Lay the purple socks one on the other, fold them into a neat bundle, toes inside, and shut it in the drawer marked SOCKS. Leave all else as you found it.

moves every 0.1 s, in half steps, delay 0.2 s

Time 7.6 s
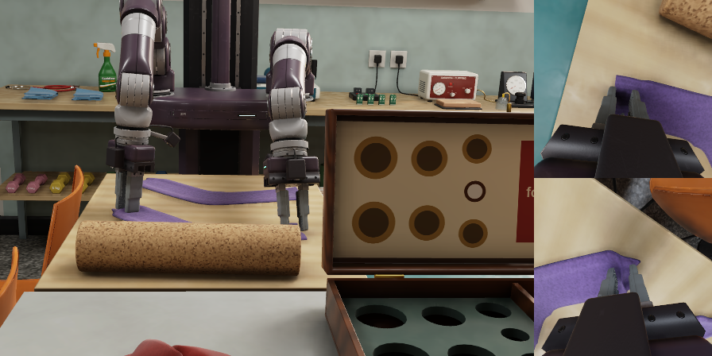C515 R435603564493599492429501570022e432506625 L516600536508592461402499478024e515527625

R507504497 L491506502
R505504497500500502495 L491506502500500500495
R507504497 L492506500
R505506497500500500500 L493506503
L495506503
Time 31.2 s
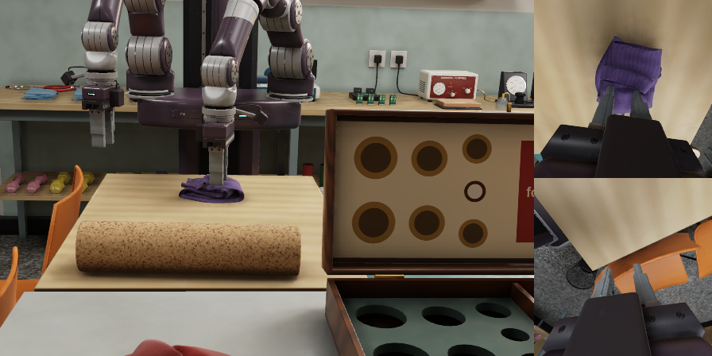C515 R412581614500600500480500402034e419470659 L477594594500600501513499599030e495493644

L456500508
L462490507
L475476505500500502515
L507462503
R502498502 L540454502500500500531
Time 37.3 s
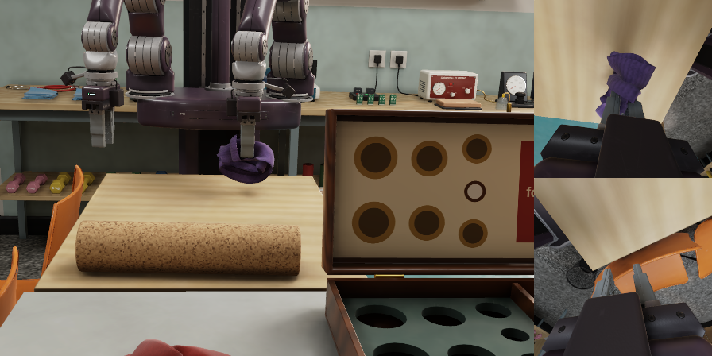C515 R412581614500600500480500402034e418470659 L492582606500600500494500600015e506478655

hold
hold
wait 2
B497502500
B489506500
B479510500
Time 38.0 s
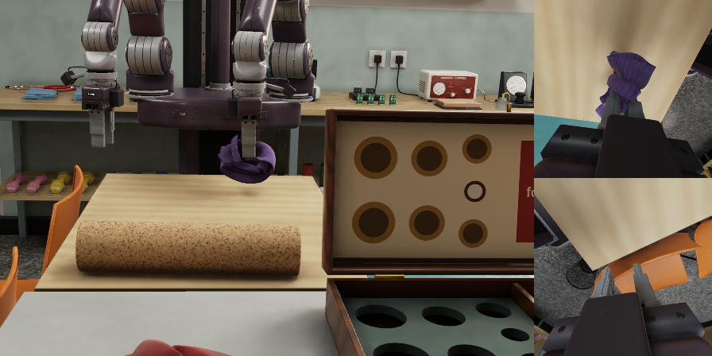C515 R412581614500600500480500402034e419470659 L493582606500600501493499600015e506478655

B469516500
B460520500
B452524500
B447527500
B445528500
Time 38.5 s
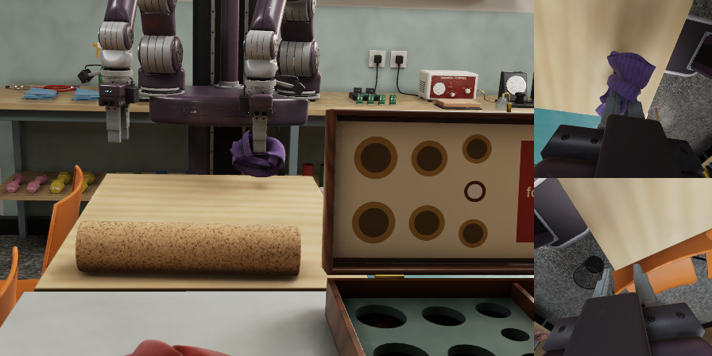C515 R419581631500600500480500402034e424470673 L500582622500600501493499600015e512478670

B444528501
B444528501
B448526500
L500498500 B454523500
B460520500
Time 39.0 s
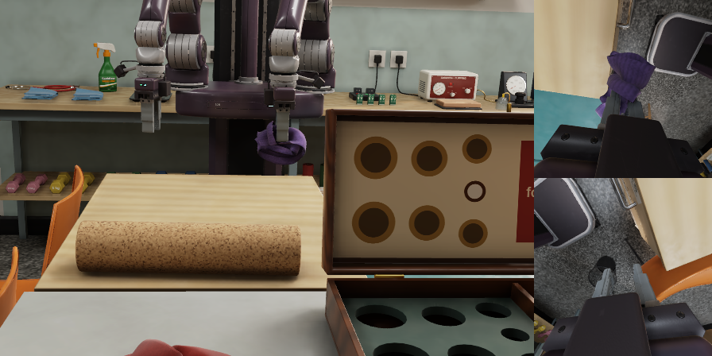C515 R433581663500600500480500402034e438470704 L513582654500600500493500600015e525478701

B469516500
B479511500
B489506500
hold
hold
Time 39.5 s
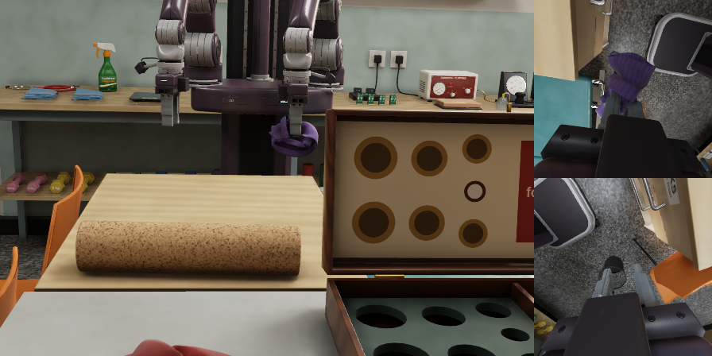C515 R440581681500600499480499402034e446470725 L521582673500600500493500600015e533478721

hold
hold
hold
hold
hold
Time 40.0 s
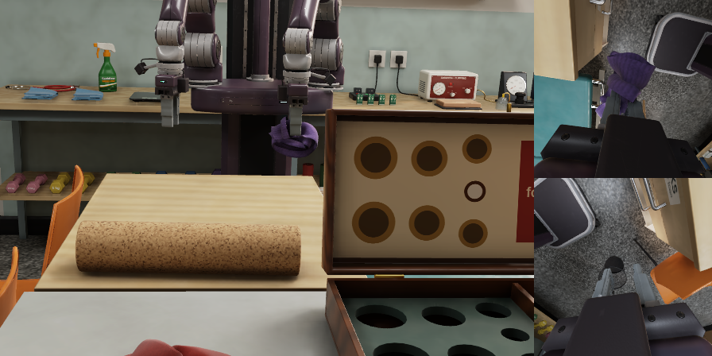C515 R440581681500600500480500402034e447470726 L521582672500600501493499600015e534478722

hold
hold
hold
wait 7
R503506493498498502500
R507526473489496502500
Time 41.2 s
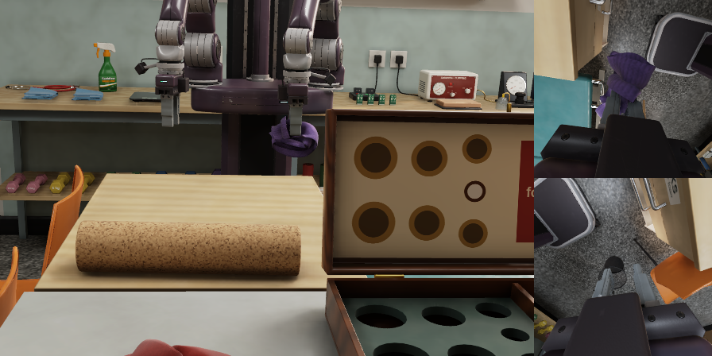C515 R440581681500600500480500402034e447470726 L521582672500600501493499600015e534478722

R514554448481492502500e503540462 Le500498500
R524580427473490503500
R536598417465486503500
R546610419459484502500
R554612433455482502500
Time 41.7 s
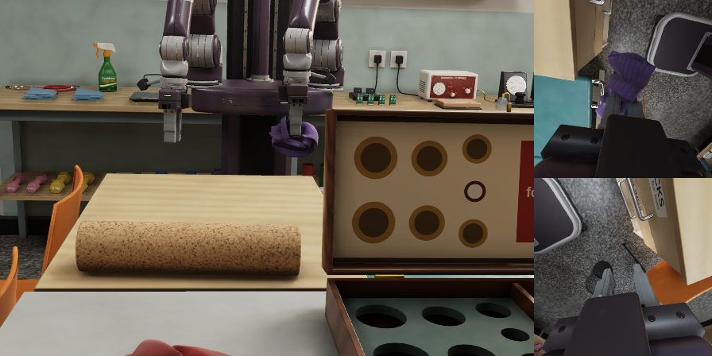C515 R443593670499599487485487402034e448479717 L521582672500600500493500600015e534478722

R558604454453482501500
R557590476457484500500
R550572493462486499500
R542552506470488498500
R529530510478492498500
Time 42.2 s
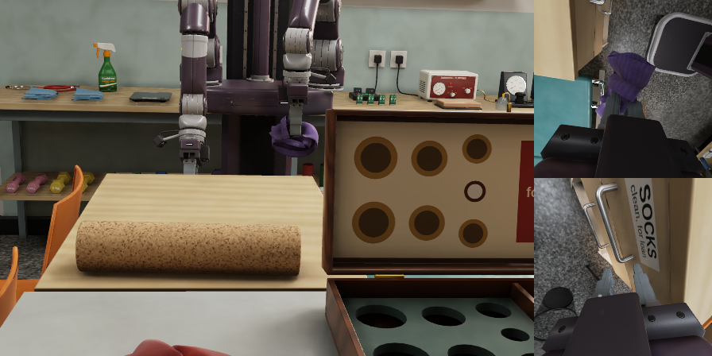C515 R457623654502588452500452412034e455505701 L521582672500600500493500600015e534478722

R513512507488496498500
hold
hold
hold
R500516488
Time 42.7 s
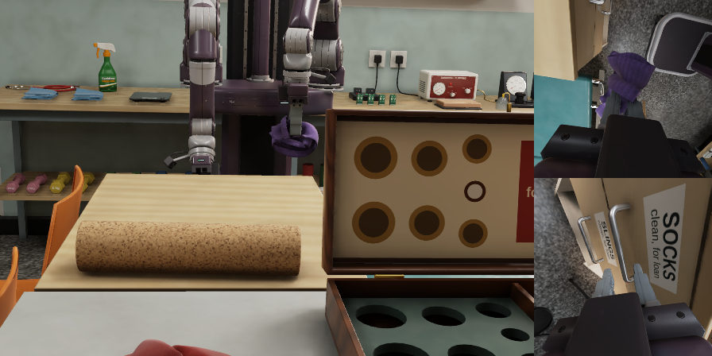C515 R463631655506579438505438422034e459516699 L521582672500600501493499600015e534478722

R499534473
R498540469
R497536471498500502485
R499522484
R501508494500500500494
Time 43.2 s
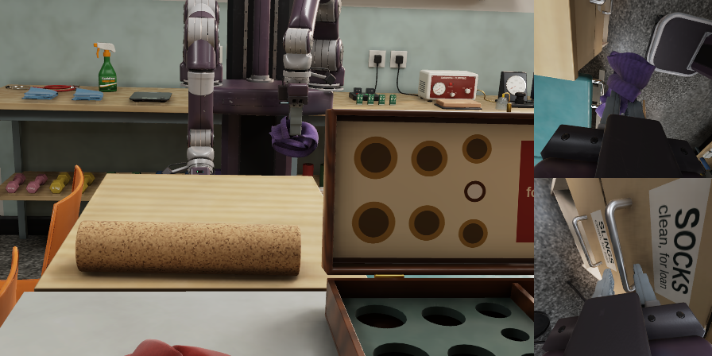C515 R463638649506579438505438422029e459523696 L521582672500600501493500600015e534478722

hold
R500500500
R500500502
R500500510
R498500540
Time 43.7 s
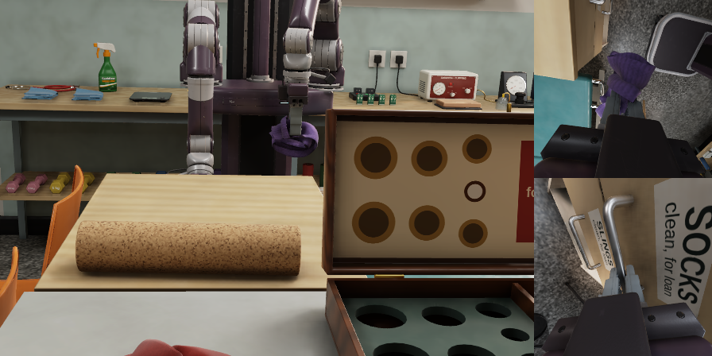C515 R463641647506578438505438422013e458526695 L521582672500600501493499600015e534478722

R496500575500500500500 L496500501
R493502599 L472508497
R492504604 L445516491
R494506607 L429522486
R494508607 L423526485498500502500
